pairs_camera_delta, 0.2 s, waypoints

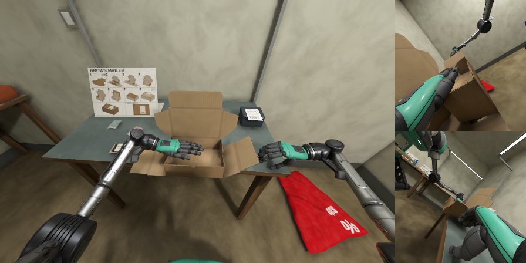R 289 132 540, -63 55 54, -77 -52 -37, 60, tips 15 9 124, 21 84 125, 4 85 126, -13 85 121, -28 87 109. L -65 137 592, 46 73 51, -89 36 29, 28, tips 51 -105 74, 26 -144 97, 4 -153 101, -18 -145 97, -40 -120 89. Base. Camera 1298, -1 -75 -66

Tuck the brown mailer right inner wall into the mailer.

R: position x=+0 y=+0 z=+1 rotation rx=-0.1 ry=+0.0 rz=+0.0 grip=-1 thumb thumb_x=+0 thumb_y=+0 thumb_z=+0 index index_x=+0 index_y=+0 index_z=+0 middle middle_x=+0 middle_y=+0 middle_z=+0 ring ring_x=+0 ring_y=+1 ring_z=+0 little little_x=+0 little_y=+1 little_z=+0 | L: position x=-4 y=+6 z=+6 rotation rx=-0.5 ry=+0.4 rz=-0.9 grip=+1 thumb thumb_x=+0 thumb_y=+0 thumb_z=-1 index index_x=+0 index_y=+0 index_z=+0 ring ring_x=+0 ring_y=+1 ring_z=+1 little little_x=+0 little_y=-2 little_z=-3 | base forward=+0 left=+0 turn_left=+0.0
